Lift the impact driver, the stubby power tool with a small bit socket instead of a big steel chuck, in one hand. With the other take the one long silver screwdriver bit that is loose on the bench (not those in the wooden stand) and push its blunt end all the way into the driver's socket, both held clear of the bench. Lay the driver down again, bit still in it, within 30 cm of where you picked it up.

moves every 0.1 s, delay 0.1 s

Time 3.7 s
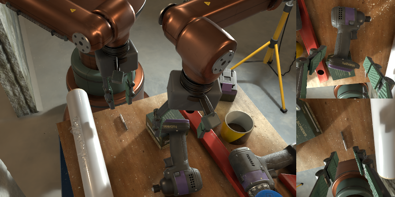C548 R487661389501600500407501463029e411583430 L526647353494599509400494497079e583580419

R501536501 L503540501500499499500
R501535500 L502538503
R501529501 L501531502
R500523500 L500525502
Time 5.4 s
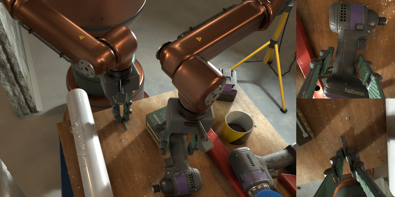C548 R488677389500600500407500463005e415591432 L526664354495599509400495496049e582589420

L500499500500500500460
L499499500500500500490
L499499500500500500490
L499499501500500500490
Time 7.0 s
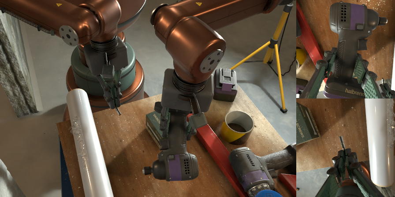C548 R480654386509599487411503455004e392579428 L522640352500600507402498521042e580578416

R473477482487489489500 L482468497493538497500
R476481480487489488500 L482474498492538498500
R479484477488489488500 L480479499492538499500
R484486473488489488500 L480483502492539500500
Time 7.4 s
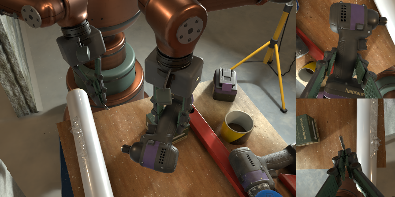C548 R472646380524594475418506443004e374579430 L517631352504600499419504559042e579576414

R491487470489490488500 L480486504492537501500
R498488471492493491500 L482491506494529501500
R505490474 L486495507496519501500
R506492482
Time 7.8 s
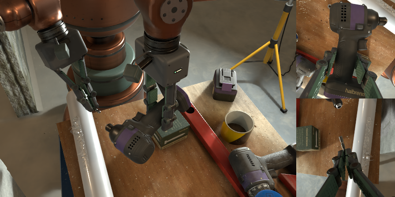C548 R469643371537588469425509435004e368583432 L511628353502600491447509584042e579576414

hold
hold
R500499500499500500500 L499496502499500502500
hold
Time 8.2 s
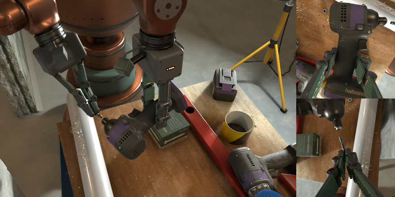C548 R471641367538587468425509434004e370582431 L510628353502599490451510587042e579576414

L499496501
L499497501499500501500
hold
hold
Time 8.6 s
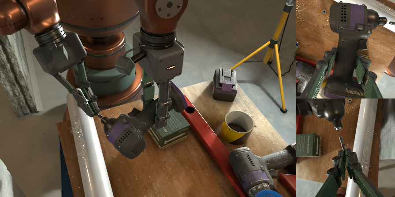C548 R471641367538587468425508434004e370582431 L510628353501599489451510587042e580575415

hold
hold
R499499502
hold
R499498502
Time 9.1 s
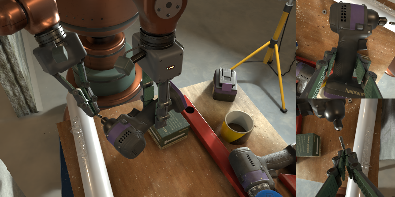C548 R471641367538587468425508434004e370582431 L510628353501599489451510587042e580575415

hold
hold
R501497497499499500500
R502495494
R503494493498499499500
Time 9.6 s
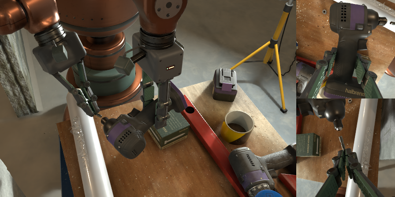C548 R471641366538587468426508434004e370582431 L510628353501599489451510587042e580575415

R503495494
R503497496
R503498496
R503499497
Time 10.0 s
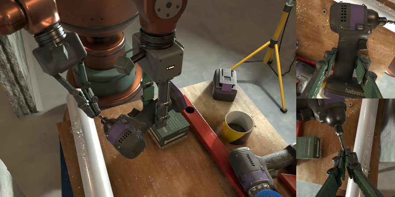C548 R472640365539586467426508433004e371582431 L510628353501599489451510587042e580575415

R502500497
R502501498501499501500
R501501499502499502500
R501500499504499504500
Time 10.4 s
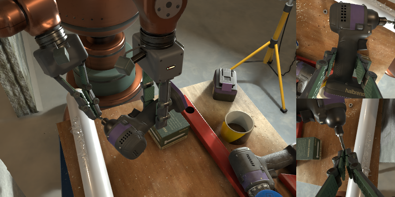C548 R473640364538587468426508433004e373582431 L510628353501599489451511586042e580575415

R501498499506499506500
R501495499511499510500
R500491499514499513500 L499496501
R501489499516498515500
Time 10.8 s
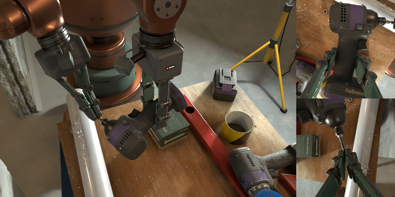C548 R473639363531592477427508433004e381578429 L510628353502599488450511586042e579576414

R501488499516498515500
R501491500512499511500
hold
hold
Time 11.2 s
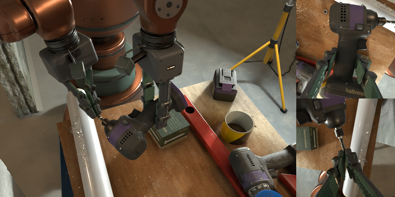C548 R473637363519598492426508433004e397572427 L510628353501599489451510586042e580575415

hold
hold
hold
R503497499
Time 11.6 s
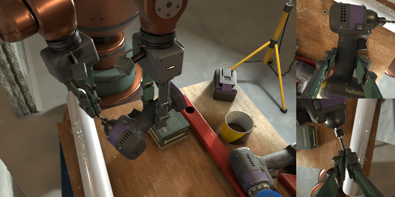C548 R473636363518598492426508433004e397572427 L510628353501599489451510586042e580575415

R505496497
R507495495
R508496493
R508496493
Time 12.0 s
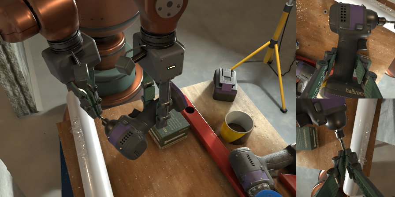C548 R474636361517598493426508433004e401571427 L510627353501599488450511586042e580575415

R508496492
R508496492
R508496493 L497498503500502502500
R507497495
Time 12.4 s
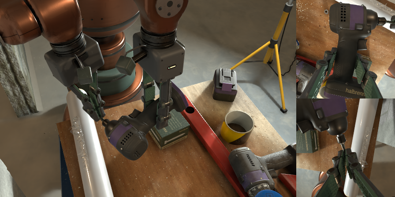C548 R476635359517598493426508433004e406571428 L510627353502599488450511586042e580575415

R505497498
R500498503
R496499508
R494500510
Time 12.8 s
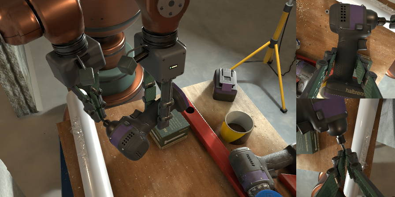C548 R476635359517598493426508433004e405571428 L510628353501599488450511586042e580575415

R493500509
R495500507
hold
hold
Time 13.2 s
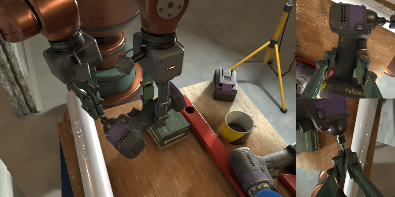C548 R475635361518598492426508433004e400571427 L509628354499599489452509587042e580575415

hold
hold
R499499500500499500524
R500499499
hold
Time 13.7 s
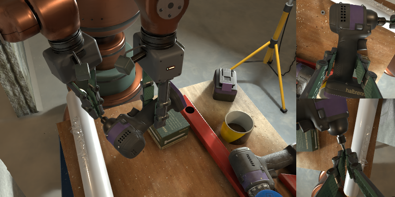C548 R475635361518598492427508433009e400571427 L510628354500599489452510587042e580575415

R500498500500500500531
R497490503
R494480505 L500496500
R492472505 L503495498500496501500
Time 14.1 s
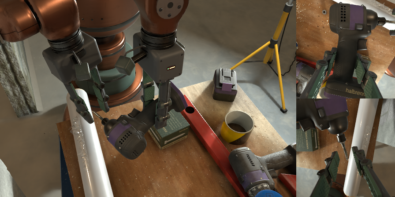C548 R474632362518598492427508433040e400570427 L510628353500599489451510587042e580575415

R493468504 L507495495501491500500
R494469503 L512496494503482500500
R497472502 L516499495504473500500
R497476501 L518502497505467501500
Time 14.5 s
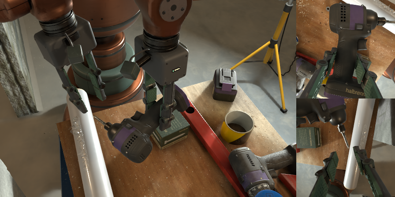C548 R473624362518598492427508433040e397565427 L513628352503600492438508578042e579575414

R498480501 L518505500506464502500
R498486501 L518509502506463503500
R498490501 L517513503506463503500
L516518504506463503500
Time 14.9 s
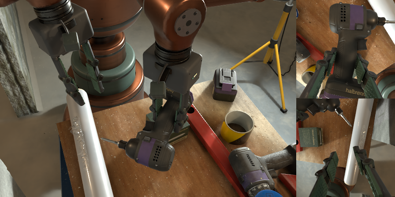C548 R472619362518598492427508433040e397562427 L519631352502600501412502548042e580576415

L516524505505463504500
L515534506505464504500
L515543507504466504500
L512552506503475503500
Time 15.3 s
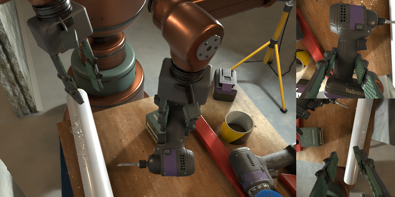C548 R472618362518598492427508433040e397562427 L524642353497600508401496510042e582578418

L509557505501484502500
L506551504
L503540503
L501526501
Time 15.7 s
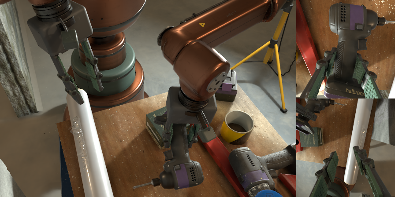C548 R472618362518598492427508433040e397562427 L526659354494599509400495496042e583586420

L499516501
L500510501
L500508501
hold
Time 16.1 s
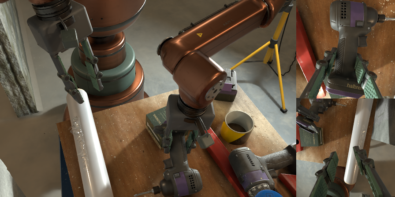C548 R472618362518598492427508433040e397562427 L526664354494600508400494496042e583588421

hold
hold
L500497500499500501500
hold
hold
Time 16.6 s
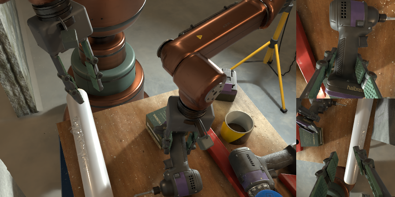C548 R472618362518598492427508433040e397562427 L526664354493599508400494497042e583588422

hold
hold
L499499500500501500524
L499501501501500499500
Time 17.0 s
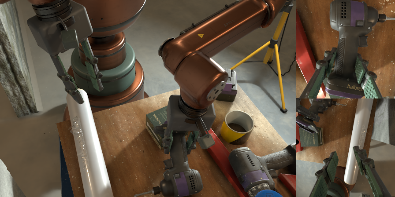C548 R472618362518598492427508433040e397562427 L526664354493600507400493497042e583588422

hold
hold
hold
hold
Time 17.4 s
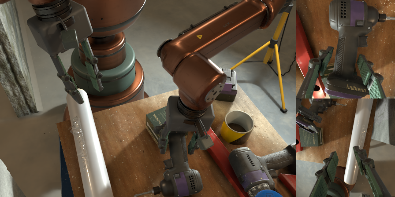C548 R472618362518598492427508433040e397562427 L526664354494599508400494496066e583588421

L500500500500500500519
L500495500
L501488499500499499500
L502472498
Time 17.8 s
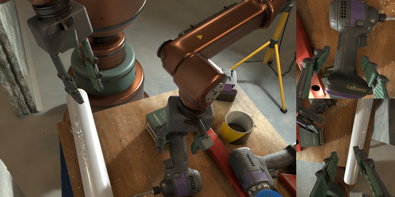C548 R472618362518598492427508433040e397562427 L526663354494599508400494496085e583588421

L502456497
L502443496
L502436496
L502445497
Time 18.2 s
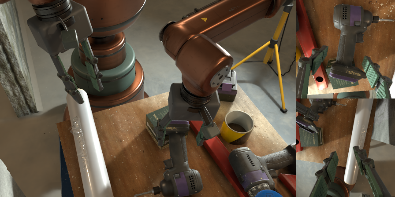C548 R472618362518598492427508433040e397562427 L527646353495600508400495495085e584580420

L501464499
hold
L500494500501500500500
hold
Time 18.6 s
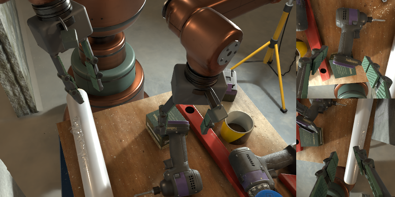C548 R472618362518598492427508433040e397562427 L527639352495600508400495496085e584575420

hold
hold
hold
hold
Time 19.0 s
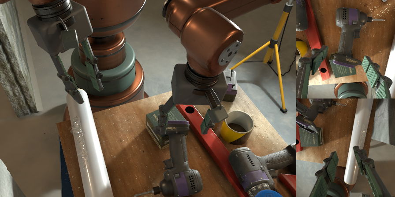C548 R472618362518598492427508433040e397562427 L527639352495599509400495496085e583576420

hold
hold
hold
hold
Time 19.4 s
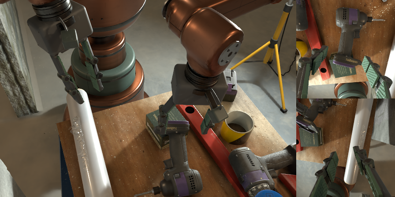C548 R472618362518598492427508433040e397562427 L527639352495599509400495496085e583576420

hold
hold
hold
hold
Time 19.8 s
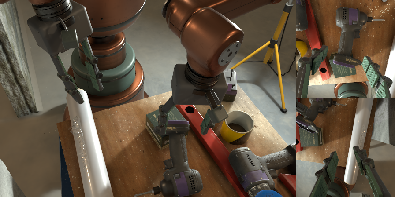C548 R472618362518598492427508433040e397562427 L527639352495599509400495496085e583576420

done
